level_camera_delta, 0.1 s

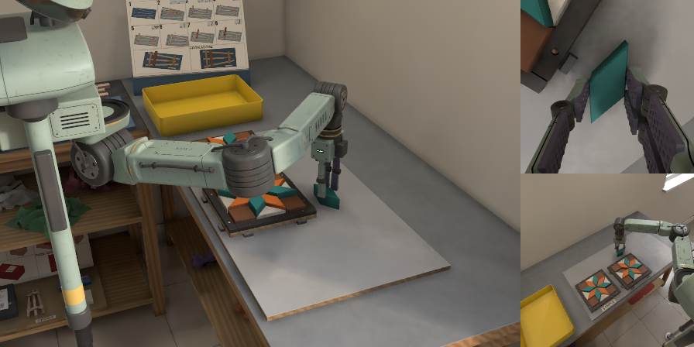R 156 827 1394, 0 100 -1, 51 0 86, 37. Base. Camera 886, -1 49 87, 100 1 0

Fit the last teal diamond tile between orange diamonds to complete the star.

R500495500500500500492 B500500500
